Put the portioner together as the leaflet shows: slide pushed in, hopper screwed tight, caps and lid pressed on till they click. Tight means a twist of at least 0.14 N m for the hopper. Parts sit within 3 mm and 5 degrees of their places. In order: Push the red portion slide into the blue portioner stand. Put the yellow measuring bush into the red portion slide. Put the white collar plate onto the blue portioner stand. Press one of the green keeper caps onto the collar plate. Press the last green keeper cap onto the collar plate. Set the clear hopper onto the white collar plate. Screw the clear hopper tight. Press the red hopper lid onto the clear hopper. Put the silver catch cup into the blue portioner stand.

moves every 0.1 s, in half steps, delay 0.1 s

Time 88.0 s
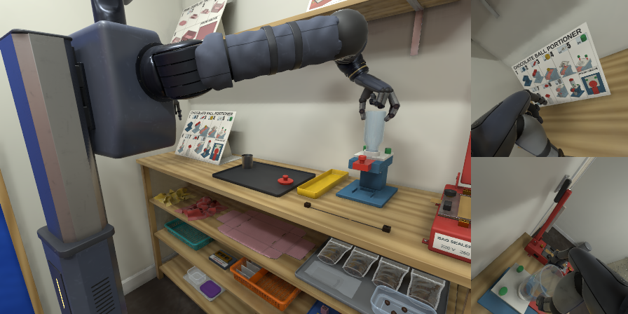C514 R615522438499600501575501433050t515514624i524579625m506579625r490541557l478541552e560474381 L429526538500600501468501405072t515512623i515395623m506456574r490460566l479461560e344504512

Rt499518497r500502499l500501499
R498500499500498500500t500509499i499496499m500495499r500501500
R498500499500494500500t501500500i500499500m500499500r500499500l500500501e499492493
R498498499500492500500t500498500i500501500m500501500l500499501
Rt499497500i500503500m500503500r500499500
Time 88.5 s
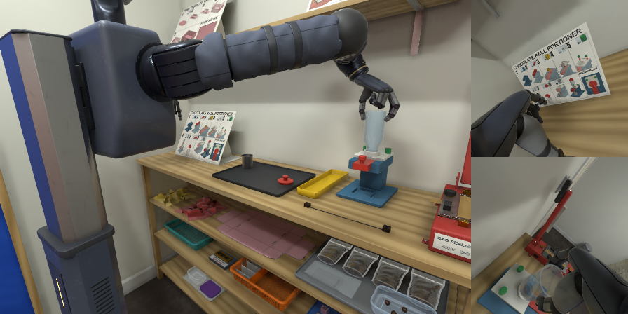C514 R615522438500600501576501435052t516513624i524579625m506580625r490542556l478542551e560473381 L429526538500600501468501405072t515512623i515395623m506456574r490460566l479461560e344504512

R500500500t499497500i500504500m500504500
Rt499493500i500508500m500508500r500500502l501500501
R500500500500488500500t500492500i500509500m500509500r500500504l501499504
R500500500500464500500r500499503l501499503
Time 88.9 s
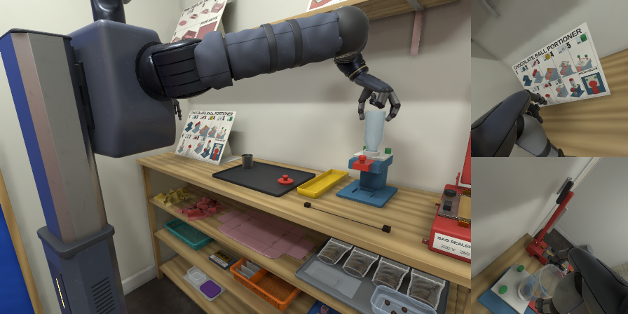C514 R615522438499600501577501437060t515509624i524584625m506584625r490541557l478541552e560473380 L429526538500600501468501405072t515512623i515395623m506456574r490460566l479461560e344504512

R501498498501440498500t500497500m500503500r500499506l501498504
R499498497501420498500l501498503
R499500497500408500500r500500504
R500500500500406500500r500500502l500500502e488512421
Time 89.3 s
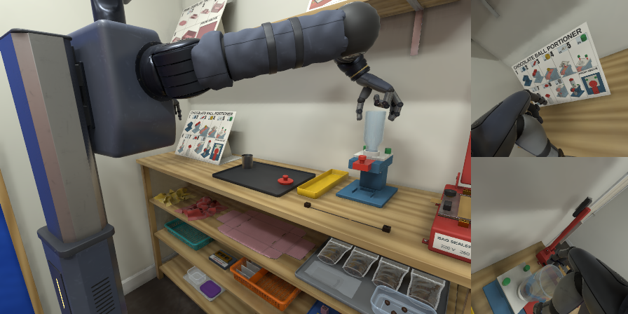C514 R615522438500600500596500473073t515503624i524591625m506591625r490540563l479539557e560474369 L429526538500600501468501405072t515512623i515395623m506456574r490460566l479461560e344504512

R500500500502404501500r500500502
R499498502502404501500
R500500500502406501500l500501501
R501500498502410501500
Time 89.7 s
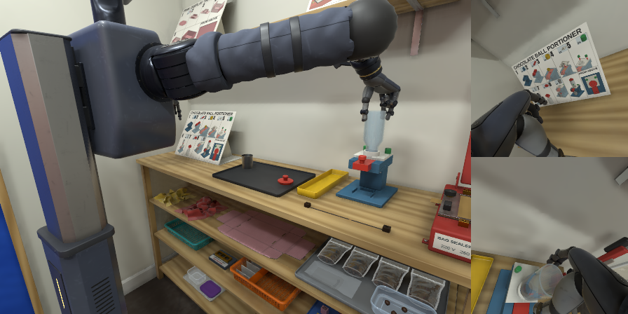C514 R614522438499600499590501543073t515502624i524591625m506591625r490540566l479538559e557478354 L429526538500600501468501405072t515512623i515395623m506456574r490460566l479461560e344504512

R501500498503414499500
R502500501503414499500
R502500501500416500500t500505500i500495500m500495500
R501498503500426500500e509494541
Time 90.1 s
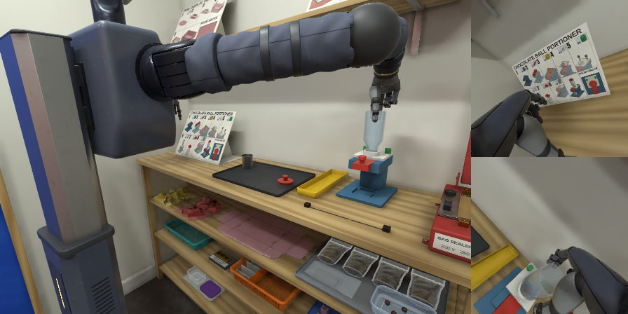C514 R614522437500600499545501589073t515502624i524591625m506591625r490540566l479539560e557481353 L429526538500600501468501405072t515512623i515395623m506456574r490460566l479461560e344504512

R499498502502442501500t500505500i500495500m500495500
R500498500502468501500t500505500i500495500m500495500
R498500499500490500500t500505500i500495500m500495500
R498500499i500495500m500495500
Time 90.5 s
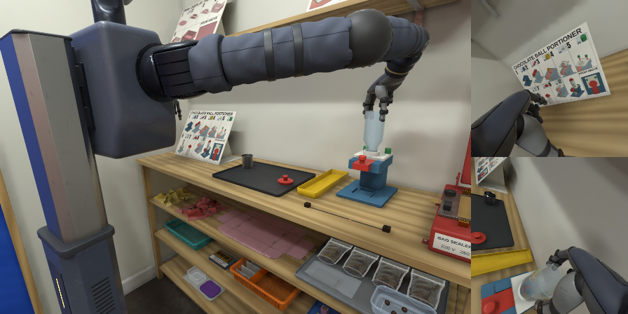C514 R615522438499600500505500600062t515508624i524585625m506585625r490540566l479539560e559480361 L429526538500600501468501405072t515512623i515395623m506456574r490460566l479461560e344504512

R501500498500506500500t500504500i500495500m500495500
R501502498500526500500t500504500i500495500m500495500
R501500498498550499500t500499500i499500500m500499500
R499500497498570499500t501506500i499498500m500497499r500501499
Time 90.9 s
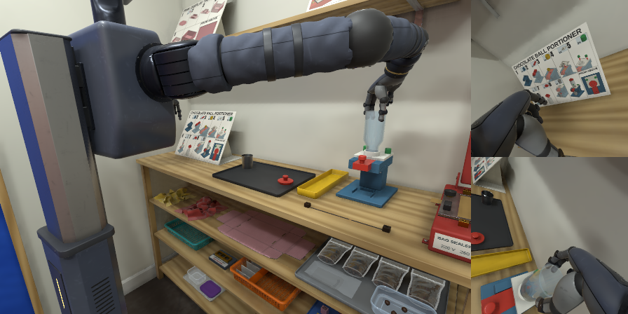C514 R615522438499600500512500599053t515512624i524580625m506580626r490540566l479539560e559480359 L429526538500600501468501405072t515512623i515395623m506456574r490460566l479461560e344504512

R499502497500580500500t501513499i499495500m500494499r500500497l500500497
R500502500502584501500t501518498i499491499m500491498l501500497
R500500500500584500500r500500497
R500502500500586500500t501517498i499489499m500489498r500500497l501501498e502482513
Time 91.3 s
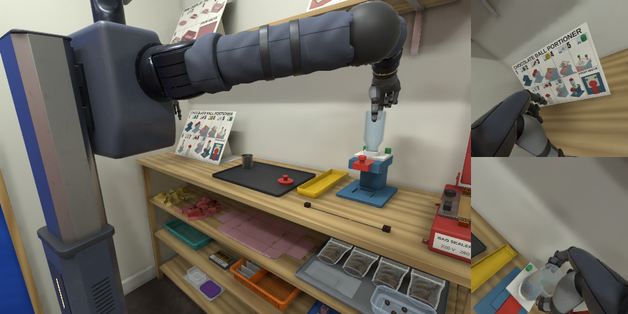C514 R614522438499600500563501577051t515514624i524580626m506580625r490540564l479539557e557480352 L429526538500600501468501405072t515512623i515395623m506456574r490460566l479461560e344504512

R500502500500592500500l501501498
R500500500500598500500r500500497l500500498
R500502500500598500500r500500497l500500498
R500502500500598500500
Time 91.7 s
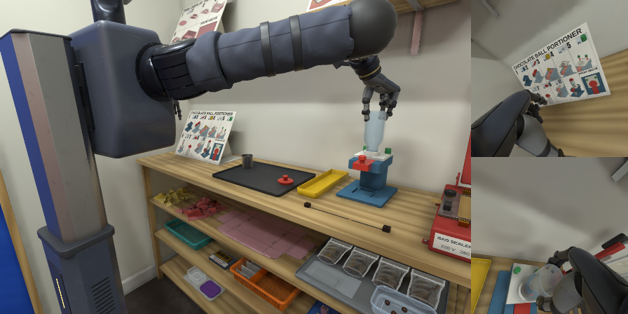C514 R614522438499600501598501520050t515514624i524579626m507579625r490540561l479540555e558476358 L429526538500600501468501405072t515512623i515395623m506456574r490460566l479461560e344504512

R500502500499598502500r500501497l500501498e508476591
R500502500499588502500
R500500500497572501500
R498500499497550501500t501518497i499491499m499491498r500501499l500501498
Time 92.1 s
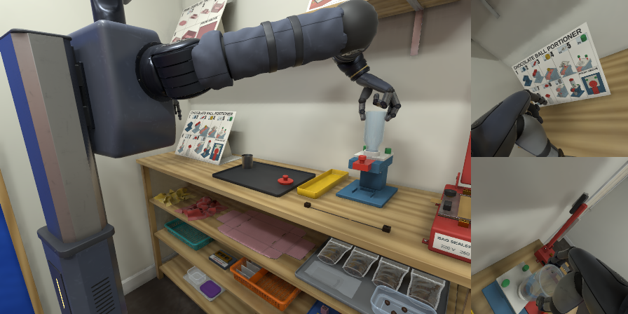C514 R615522438500600501588501452050t515513625i524578626m507579625r490541558l478541553e560472375 L429526538500600501468501405072t515512623i515395623m506456574r490460566l479461560e344504512

R498500499500522500500
hold
R498500499500500500500r499501499
hold
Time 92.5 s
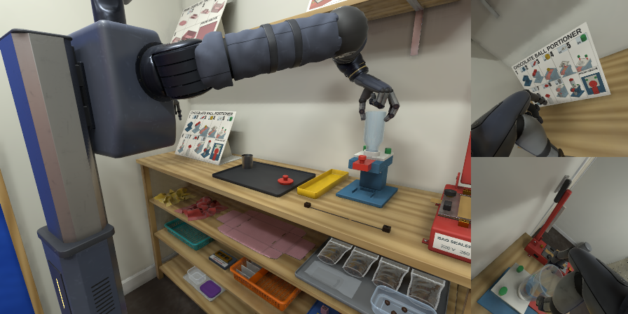C514 R615522438500600501575501434050t515513624i524578626m506579625r490541557l478542551e560472381 L429526538500600501468501405072t515512623i515395623m506456574r490460566l479461560e344504512

Rt501517498
R500500500500498500500t500508499i499496499m500496499
R500500500500494500500t500499500i500501500m500500501r501500500
R498500499500492500500t500498500i500502500m500502500
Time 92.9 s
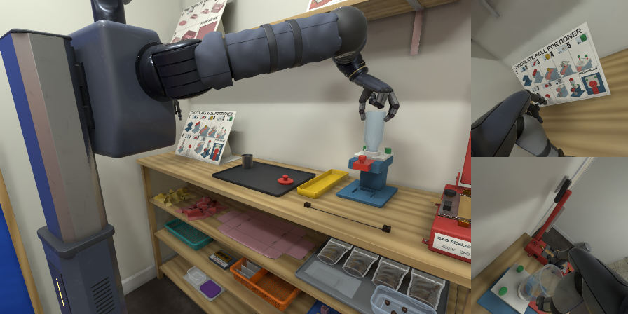C514 R615522438500600500575500434050t515513624i524578626m506579625r490542556l478542551e560472381 L429526538500600501468501405072t515512623i515395623m506456574r490460566l479461560e344504512

Rt500497500i500503500m500503500
Rt500497500i500504500m500504499
Rt500492500i500509500m500508500r500498502l500499502
R500500500500486500500t500492500i500509500m500509500r499498506l501498505
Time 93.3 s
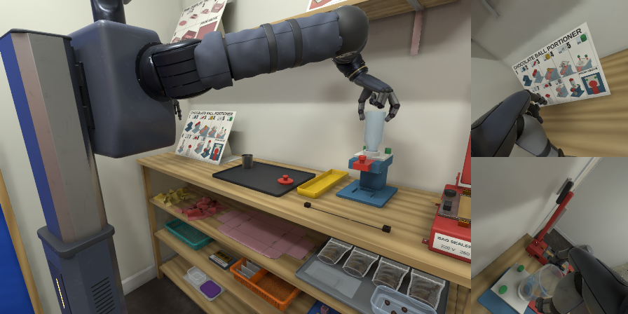C514 R614522438500600500577500437057t515510624i524582626m506582626r491542556l478542551e560472380 L429526538500600501468501405072t515512623i515395623m506456574r490460566l479461560e344504512

R500500500500462500500t500494500l500499504
R501500498500438500500l501498504
R501500498502418501500r500500502l500499504e498510424
R501498498502408501500r500500502l501499504
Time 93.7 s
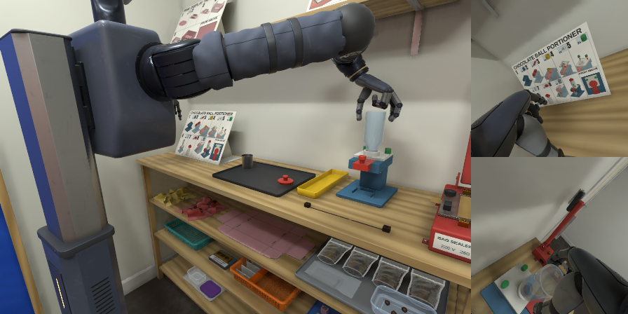C514 R614522438500600500591500459073t515503624i524591626m506591626r490540562l478540555e560473373 L429526538500600501468501405072t515512623i515395623m506456574r490460566l479461560e344504512

R498498499502406501500r500500502l500500503
R498500499500406500500r500500502
R500500500501404498500r500500502e488514446
R502500501503406499500
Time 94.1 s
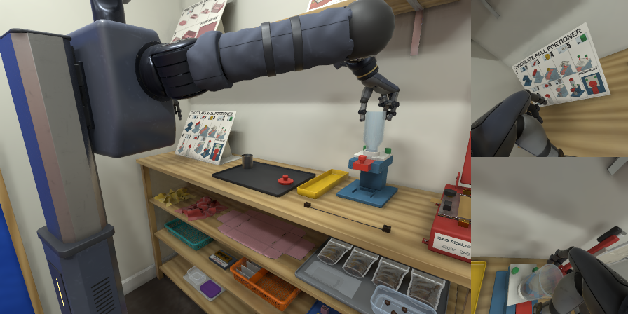C514 R614522437499600499596501527073t515502624i524591626m506591626r490540564l478539559e558477357 L429526538500600501468501405072t515512623i515395623m506456574r490460566l479461560e344504512

R500498500502412501500
R501500498502414501500
R502500501502414501500
R502500501502418501500t500505500i500496500m500495500
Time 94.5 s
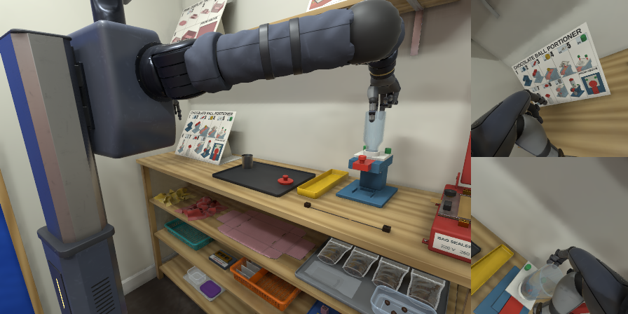C514 R614522437499600499558501581073t515502624i524591626m506591626r490540565l478539559e557480352 L429526538500600501468501405072t515512623i515395623m506456574r490460566l479461560e344504512

R500500500502428501500
R499500502503444499500t500505500i500496500m500495500
R499500502501470498500t500505500i500496500m500495500
Rt500505500i500495500m500495500
